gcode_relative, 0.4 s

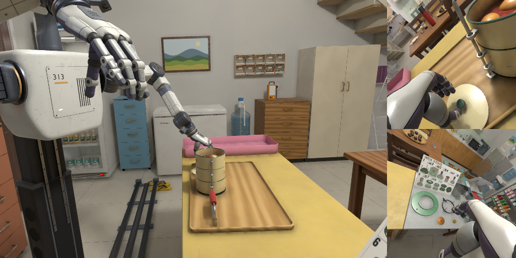R 536 -232 476, 0 0 -100, 100 0 0, 96, tips 15 -12 123, 21 106 124, 4 106 125, -13 107 122, -28 104 102. L 364 507 77, 0 0 -100, -94 -33 0, 36, tips 15 -21 124, 21 -71 125, 4 -74 125, -12 -77 122, -27 -79 109. Base. Camera 844 -547 503, -44 87 -23, 90 44 -4

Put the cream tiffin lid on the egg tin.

T2 G91 G1 X0.3 Y-0.2 Z-4.2 A0.0 B0.0 C0.0 S44.1
T2 M100 (thumb) 0.0 9.0 2.4
T2 M100 (index) 0.0 -5.7 1.0
T2 M100 (middle) 0.0 -2.7 1.0
